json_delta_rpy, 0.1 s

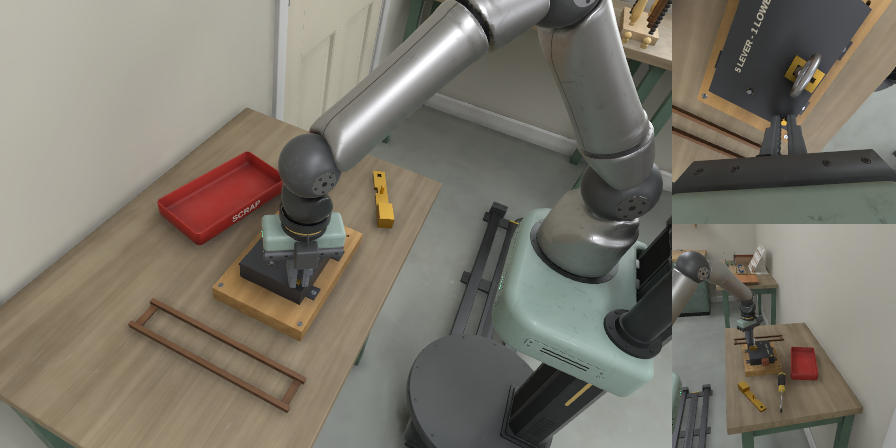R 447 350 81, 0 0 -100, -82 -58 0, 8. Camera 268 756 665, 22 -66 -72, -90 -43 12

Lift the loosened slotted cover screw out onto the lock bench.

{"arm": {"position": {"x": -0.1, "y": 0.1, "z": 1.4}, "rotation": {"roll": 0.0, "pitch": 0.0, "yaw": 2.5}, "grip": 0.00}}
